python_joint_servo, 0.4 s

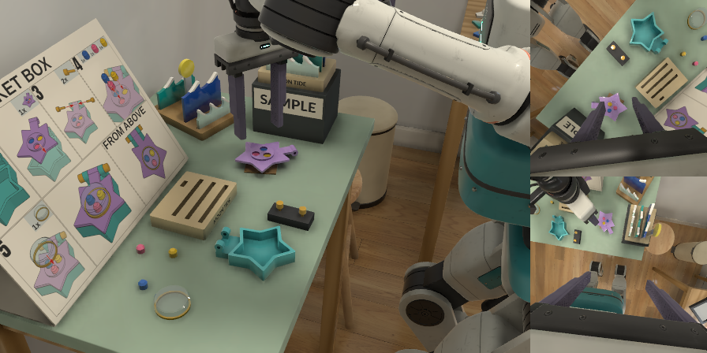R joints 140 29 -92 107 -42 98 -99, 292 -87 325, 0 0 -100, 0 -100 0, 128. L joints 114 17 -112 87 114 -79 -156, 474 59 116, -1 1 -100, 64 77 0, 62. Torso joints 289. Base. Camera 196 850 630, 26 -76 -60, -95 -32 -1
right.servo_j([2.439, 0.512, -1.602, 1.870, -0.726, 1.712, -1.730])
right.gripper.move(0.128)
left.servo_j([1.990, 0.297, -1.947, 1.526, 1.996, -1.371, -2.724])
left.gripper.move(0.062)
torso.move(0.289)
base.move(0.000, 0.000, 0.000)

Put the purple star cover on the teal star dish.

right.servo_j([2.438, 0.513, -1.602, 1.871, -0.726, 1.711, -1.730])
left.servo_j([1.895, 0.151, -1.952, 1.382, 1.962, -1.324, -2.779])
